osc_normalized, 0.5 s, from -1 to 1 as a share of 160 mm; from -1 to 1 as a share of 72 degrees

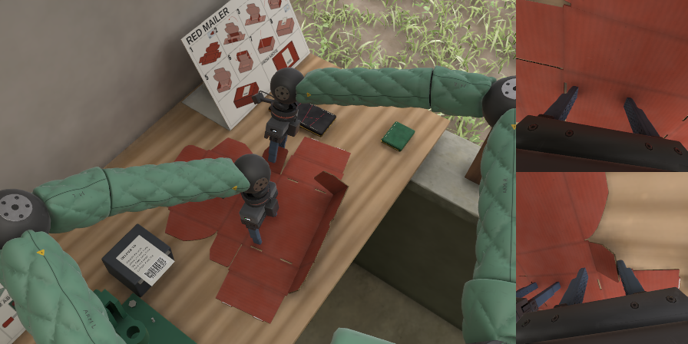R 811 -211 53, -17 19 -97, 63 -73 -26, 51. L 634 -97 16, -13 -11 -99, 65 -76 0, 80. Base. Camera 41 175 1149, 54 -23 -81, -40 -92 0

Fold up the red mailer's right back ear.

[-0.223, 0.255, 0.082, 0.069, 0.058, 0.000, 0.45, 0.000, 0.000, 0.000, 0.000, 0.000, 0.000, -0.45, 0.000, 0.000, 0.000]
